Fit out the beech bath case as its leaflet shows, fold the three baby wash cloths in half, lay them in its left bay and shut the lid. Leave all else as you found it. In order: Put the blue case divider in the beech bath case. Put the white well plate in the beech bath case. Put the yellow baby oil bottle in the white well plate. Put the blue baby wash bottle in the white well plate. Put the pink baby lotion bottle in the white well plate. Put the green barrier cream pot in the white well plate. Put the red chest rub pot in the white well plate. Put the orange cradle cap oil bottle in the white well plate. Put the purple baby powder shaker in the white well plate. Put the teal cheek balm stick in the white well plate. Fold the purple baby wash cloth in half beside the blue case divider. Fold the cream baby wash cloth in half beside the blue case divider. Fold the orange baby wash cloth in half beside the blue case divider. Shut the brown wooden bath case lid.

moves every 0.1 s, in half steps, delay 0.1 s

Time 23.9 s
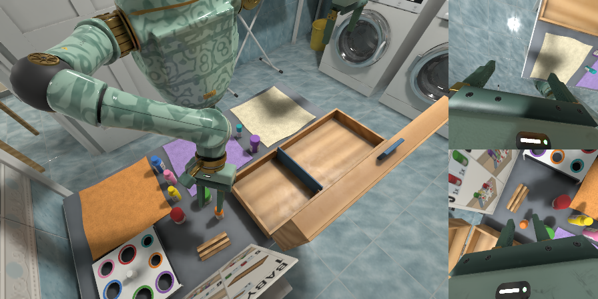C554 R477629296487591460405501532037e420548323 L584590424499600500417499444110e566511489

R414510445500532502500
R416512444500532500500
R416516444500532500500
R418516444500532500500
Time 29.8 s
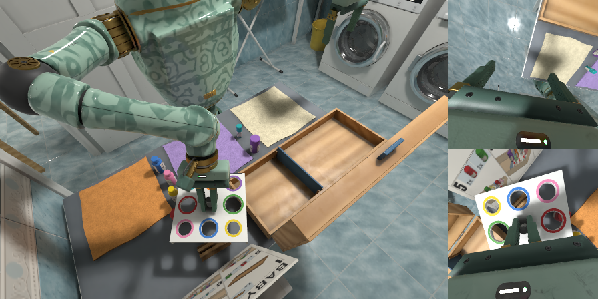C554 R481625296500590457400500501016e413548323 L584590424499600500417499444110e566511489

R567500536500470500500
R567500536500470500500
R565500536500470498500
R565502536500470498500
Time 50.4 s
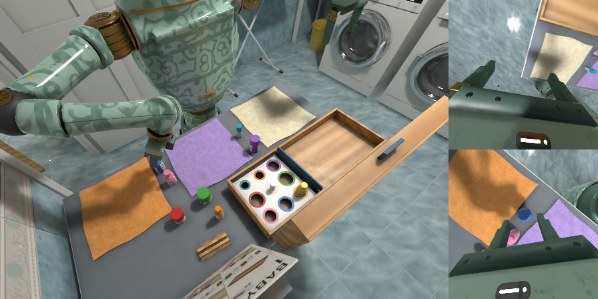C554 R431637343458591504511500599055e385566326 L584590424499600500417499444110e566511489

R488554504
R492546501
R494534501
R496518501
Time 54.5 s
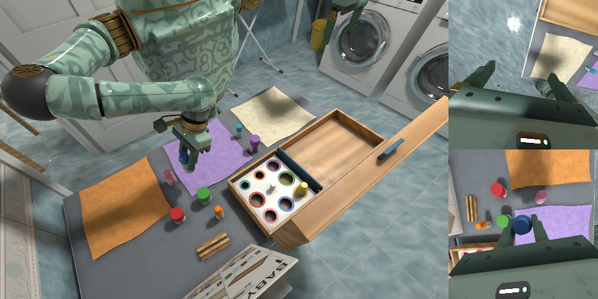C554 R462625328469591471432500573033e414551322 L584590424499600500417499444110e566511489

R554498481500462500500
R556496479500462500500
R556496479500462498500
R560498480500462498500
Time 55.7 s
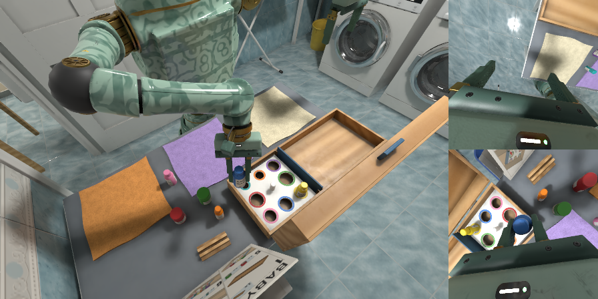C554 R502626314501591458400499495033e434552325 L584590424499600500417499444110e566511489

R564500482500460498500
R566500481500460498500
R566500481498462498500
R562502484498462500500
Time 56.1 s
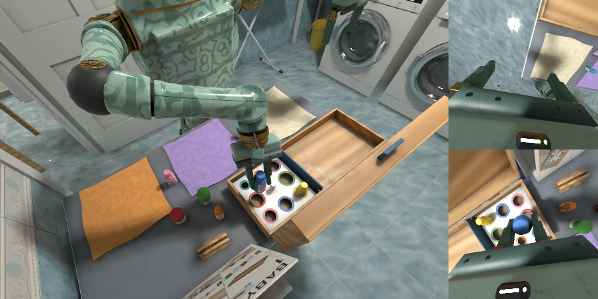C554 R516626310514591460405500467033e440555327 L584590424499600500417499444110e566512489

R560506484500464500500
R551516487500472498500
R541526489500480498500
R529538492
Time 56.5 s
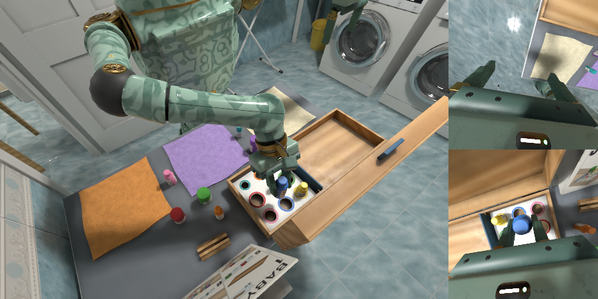C554 R528629306522591464415500447033e446560329 L584590424499600500417499444110e566512489

R519542493
R512538498
R506528499
R502514500
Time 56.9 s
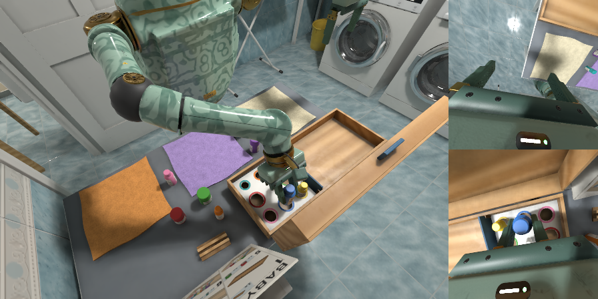C554 R532637305523591465417500444033e450565331 L584590424499600500417499444110e566512489

hold
hold
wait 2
R500500500
R500504500
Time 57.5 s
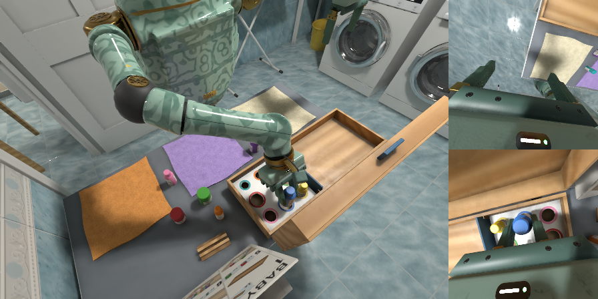C554 R532638305524591465417500444033e450566331 L584590424499600500417499444110e566512489

R500506500500498500500
R498506500
R498508500
R498510500
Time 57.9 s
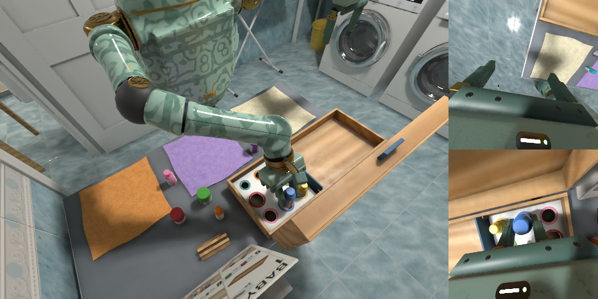C554 R532640305524591465417500444033e450567331 L584590424499600500417499444110e566512489

R500510502
R500510502
R500510502
R498512500
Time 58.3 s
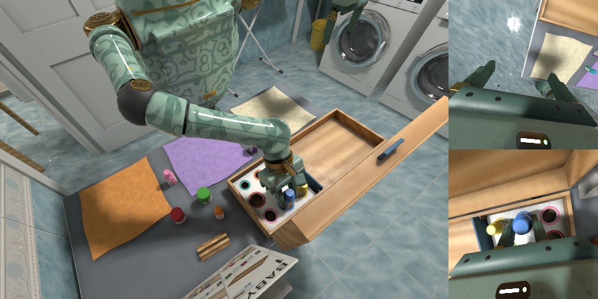C554 R532642305524591465417500444033e451568331 L584590424499600500417499444110e566512489

R498510500
R498510500
R500510502
R500510502
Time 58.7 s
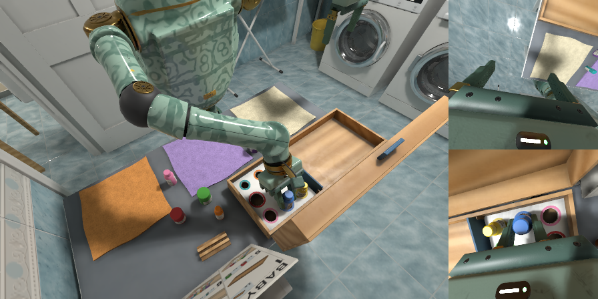C554 R532645305524591465417500444033e451570331 L584590424499600500417499444110e566512489

R500510502
R500510500
R498508500
hold
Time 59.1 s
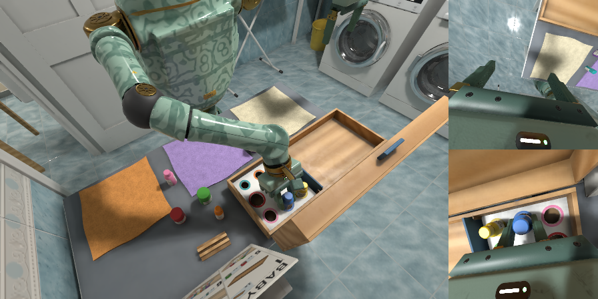C554 R532647305524591465417500444033e451571332 L584590424499600500417499444110e566512489

R500498500
hold
hold
hold
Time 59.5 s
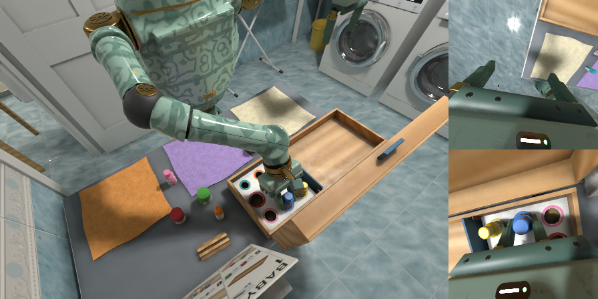C554 R532647305524591465417500444033e452571332 L584590424499600500417499444110e566512489

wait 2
R498498500500500500510
R498498500500500500509
hold
R500500502
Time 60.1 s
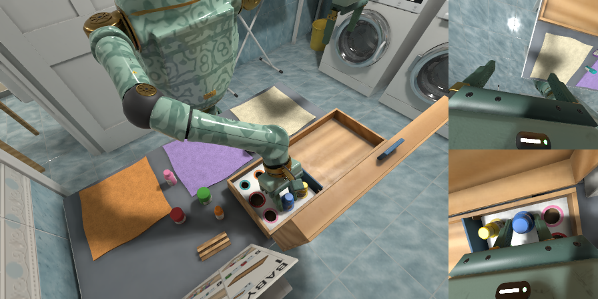C554 R532647305524591465417500444043e451571332 L584590424499600500417499444110e566512489

hold
hold
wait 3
R498484502
R497468504
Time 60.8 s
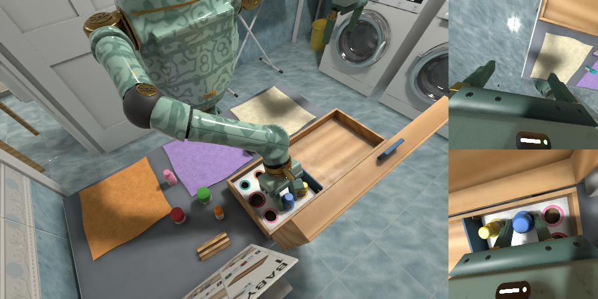C554 R532647305524591465417500444042e451571332 L584590424499600500417499444110e566512489

R493450505
R489440508
R479436509500506500500
R465446511500512500503
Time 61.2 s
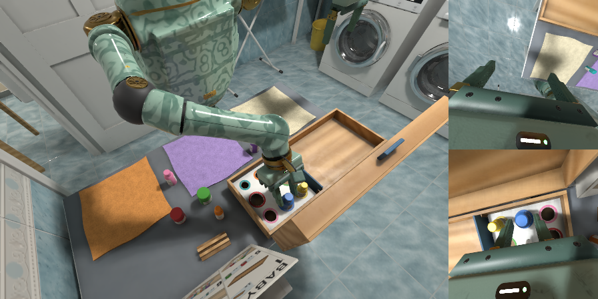C554 R531638306524591465417500444042e449565330 L584590424499600500417499444110e566512489

R445462511502522500500
R429476513502532500500
R421486514502538500500
R417490515502538502500
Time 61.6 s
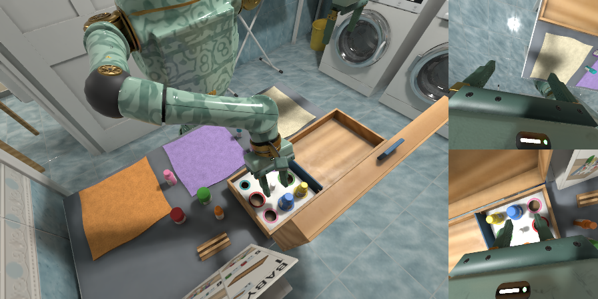C554 R521629308519591462410501457045e441557327 L584590424499600500417499444110e566512489

R415492515502538502500
R415492515502538502504
R415494515502540502500
R417494517500540502500
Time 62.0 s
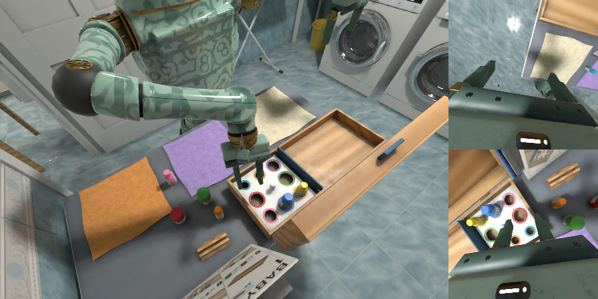C554 R502627312507591459401501486049e429551324 L584590424499600500417499444110e566512489

R418496519502538502500
R418498519502538502500
R420502521502538502500
R424502520502538500503
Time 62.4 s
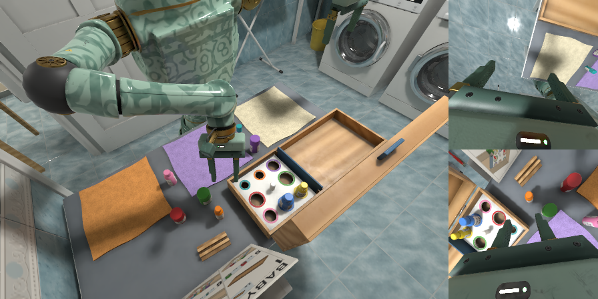C554 R487626315497591459400501509049e422549323 L584590424499600500417499444110e566512489

R426504522502540500500
R426508522502540500500
R428510524502538500500e461514497
R429510525502538500500e457514498
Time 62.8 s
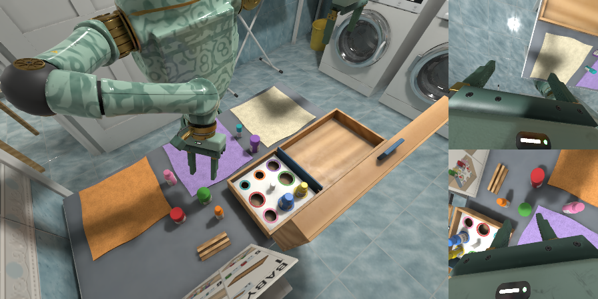C554 R470627321486592463408501539052e411550322 L584590424499600500417499444110e566512489

R431512525502538502500e457514498
R431512525502538502500
R433514527502538500500
R435514527502538500500
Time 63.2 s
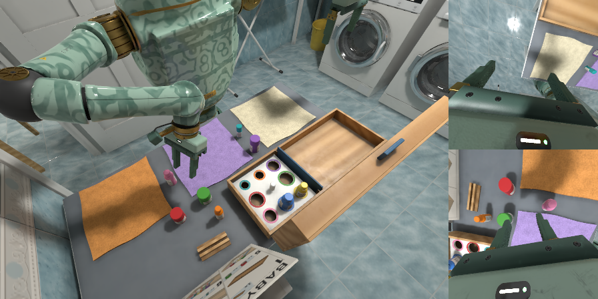C554 R457629325477592469420501560052e405552322 L584590424499600500417499444110e566512489

R440520522502536500500
R448528519502534500500
R461538511502522500500
R472546506502508500497
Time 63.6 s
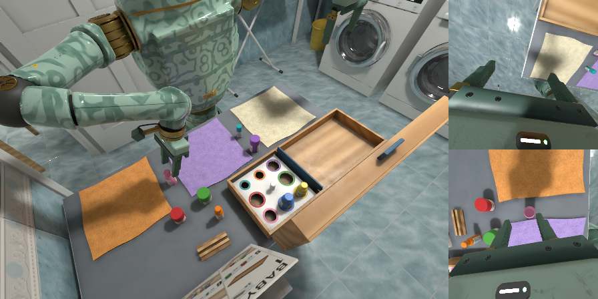C554 R445633330471593476438501579052e396557323 L584590424499600500417499444110e566512489

R482552500
R490554497
R496546497
R498532498
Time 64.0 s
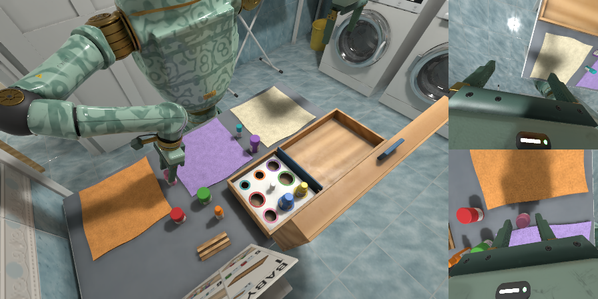C554 R441644330470593478441500581049e394563323 L584590424499600500417499444110e566512489

R498516498
hold
hold
hold
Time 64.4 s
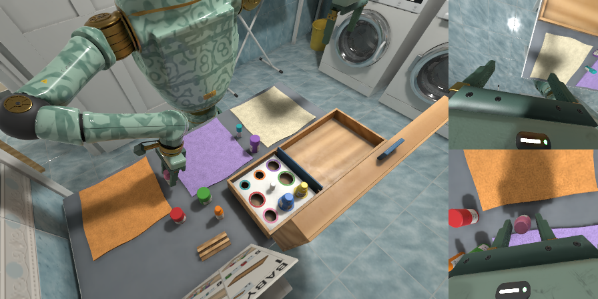C554 R440648330470593478441500581049e394565323 L584590424499600500417499444110e566512489

hold
R500500502500500500460
R500500502500500500460
R500500502500500500470
hold
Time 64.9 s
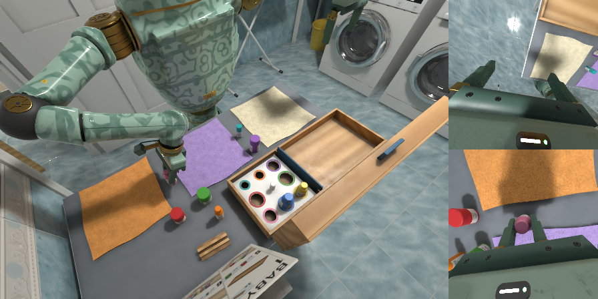C554 R440648330470593478441500581030e394565323 L584590424499600500417499444110e566512489

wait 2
R500486500
R500468500
R502448500
R502436500
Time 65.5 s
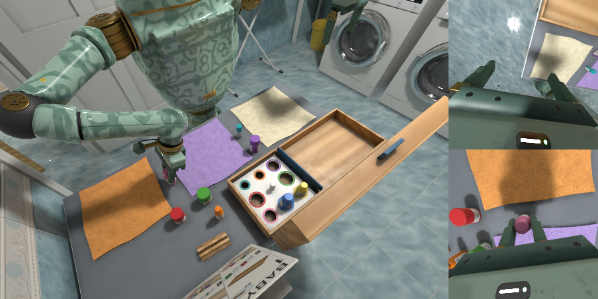C554 R440645330470593478441500581030e393563323 L584590424499600500417499444110e566512489

R506432497
R513436494500498502500
R525448489498488502500
R536464481498476502500
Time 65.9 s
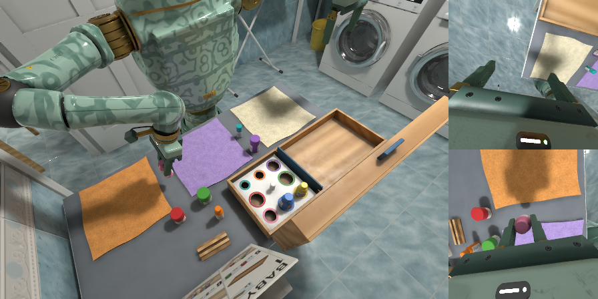C554 R443630329470593478440500580030e393554324 L584590424499600500417499444110e566512489

R547478476500468500500
R555488471500464500500
R559494470500462500500
R561496470500462498500
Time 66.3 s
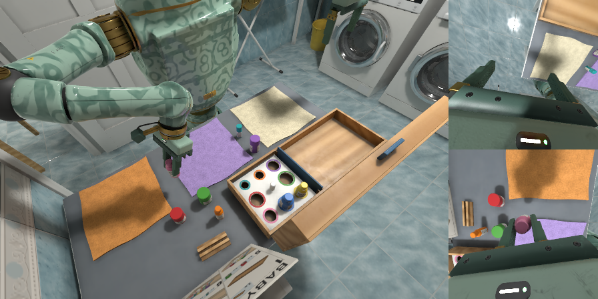C554 R453627323476593471423499564030e401551323 L584590424499600500417499444110e566512489

R561496470500462498500
R561496470498462498500
R561496472498464500500
R561496474498464500500
